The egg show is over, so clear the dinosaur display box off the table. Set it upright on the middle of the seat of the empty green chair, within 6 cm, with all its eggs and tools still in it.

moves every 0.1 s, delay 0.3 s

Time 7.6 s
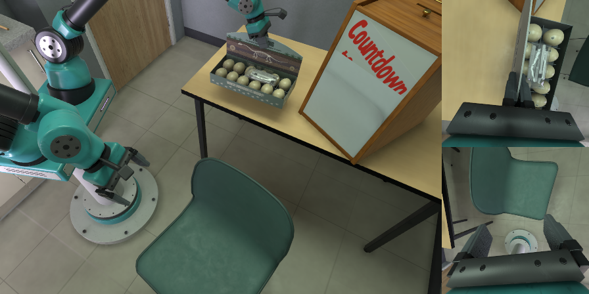C554 R441652330546589496465514407094 L538667493538590479452500413003

R495499490500502500500 L474482455497502502500
L475483454497503502500
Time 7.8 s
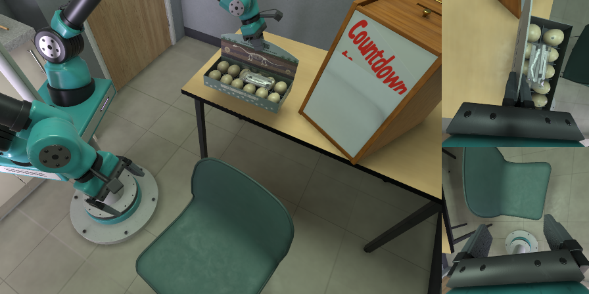C554 R438652324545589493460513409094 L532663483538590478451499413003

L476484453
L478486452497502502500
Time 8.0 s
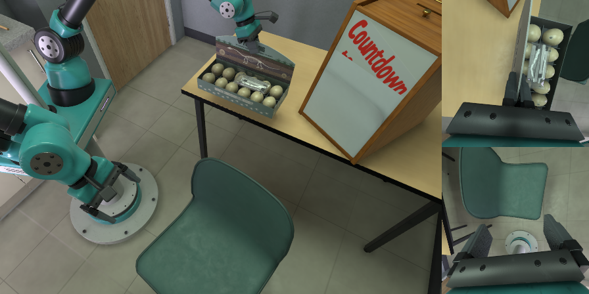C554 R437651321545589493459514410094 L527659474537590477449499414003

L480487451497502502500
L481490451497503502500
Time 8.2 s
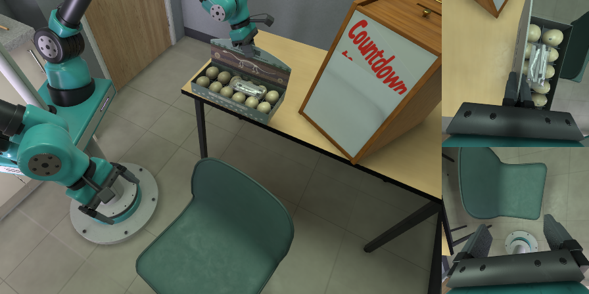C554 R437651321545589492458513410094 L522656464536590476448498415003

L483492450497503502500
L484493449497502502500
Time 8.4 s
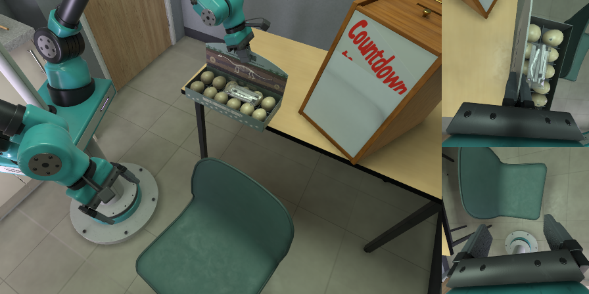C554 R437651321545589492458513410094 L517654453536590475447498415003

L485494448497502502500
L486496448497503502500
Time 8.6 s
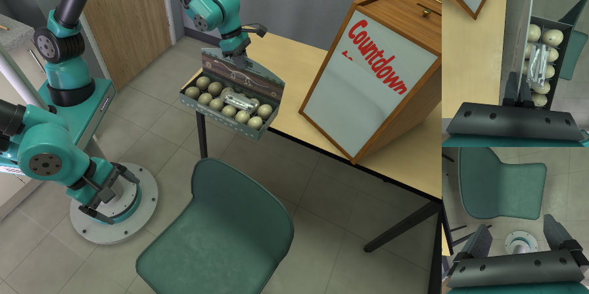C554 R437651321545589492458513410094 L514653442535590474445498417003

L488497448497503502500
L488497447497502502500
